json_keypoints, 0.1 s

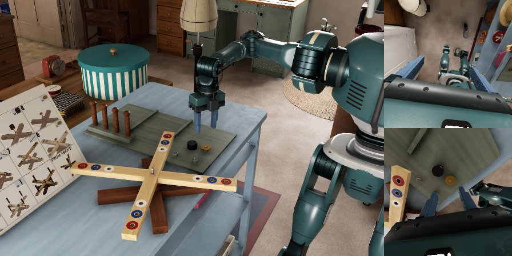R 197 -487 959, 2 0 -100, -91 41 -2, 51. L 315 157 1264, 0 0 -100, 0 -100 0, 110. Base. Camera 1158 112 1604, -72 -49 -50, -57 82 2
{"right": {"points": [194.5, -487.3, 1079.0, 229.3, -502.2, 959.6, 164.4, -472.6, 958.3]}, "left": {"points": [315.2, 156.9, 1384.3, 315.2, 91.9, 1264.3, 315.2, 221.9, 1264.3]}, "base": [0.0, 0.0, 0.000]}

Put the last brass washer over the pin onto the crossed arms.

{"right": {"points": [188.0, -486.9, 1073.0, 222.0, -500.9, 953.3, 156.8, -471.9, 952.7]}, "left": {"points": [315.5, 156.9, 1384.3, 315.5, 91.9, 1264.3, 315.5, 221.9, 1264.3]}}
